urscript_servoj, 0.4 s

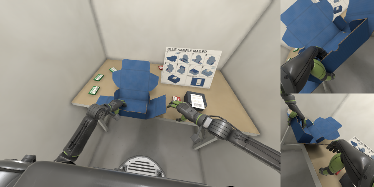R joints 14 68 -43 130 26 -23 34, 398 -157 88, 35 31 -88, 67 57 47, 75, tips 15 2 124, 21 92 125, 4 92 126, -13 92 122, -27 91 109. L joints -3 24 -10 123 26 -67 6, 419 176 12, 13 -12 -98, -94 30 -16, 69, tips 15 -5 124, 21 -89 125, 4 -88 125, -12 -90 122, -28 -91 108. Torso joints 418. Base. Head 7 49. Camera 92 7 585, 66 8 -75, 12 -99 0
servoj([0.2460, 1.1894, -0.7574, 2.2771, 0.4455, -0.4016, 0.5917]) # right
rq_move(56) # right
set_thumb([0.015, 0.002, 0.124]) # right
set_index([0.021, 0.092, 0.125]) # right
set_middle([0.004, 0.092, 0.126]) # right
set_ring([-0.013, 0.092, 0.122]) # right
set_little([-0.027, 0.091, 0.109]) # right
servoj([-0.0447, 0.4176, -0.1708, 2.1445, 0.4464, -1.1772, 0.1055]) # left
rq_move(72) # left
set_thumb([0.015, -0.005, 0.124]) # left
set_index([0.021, -0.089, 0.125]) # left
set_middle([0.004, -0.088, 0.125]) # left
set_ring([-0.012, -0.090, 0.122]) # left
set_little([-0.028, -0.091, 0.108]) # left
set_torso([0.418])
set_base([0.000, 0.000, 0.0000])
set_head([0.1171, 0.8501])

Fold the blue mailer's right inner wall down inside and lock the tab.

servoj([0.7355, 1.1777, -1.2928, 2.1042, 0.9029, -0.1715, 0.1546]) # right
set_little([-0.028, 0.094, 0.107]) # right
servoj([-0.0290, 0.4157, -0.1835, 2.1032, 0.4596, -1.2008, 0.1035]) # left
rq_move(57) # left
set_thumb([0.015, -0.005, 0.125]) # left
set_index([0.021, -0.090, 0.125]) # left
set_middle([0.004, -0.100, 0.127]) # left
set_ring([-0.013, -0.090, 0.122]) # left
set_little([-0.028, -0.091, 0.109]) # left
set_base([0.000, 0.000, 0.0001])
